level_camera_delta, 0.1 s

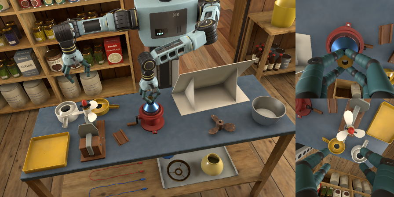R -374 625 847, 0 100 0, -86 0 -51, 60, tips 18 -38 131, 19 38 131, -19 40 131, -19 -40 131. L -48 774 825, 0 100 1, -94 0 -35, 0, tips 20 7 130, 19 -9 130, -19 -7 130, -19 10 130. Base. Camera 1783, -5 68 73, 100 8 0

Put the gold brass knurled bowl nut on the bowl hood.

R499500500500500500501t500500500i500500500m500500500r500500500 L498502500501568501499t499490495i500518491m500517491r500483491 B500500500
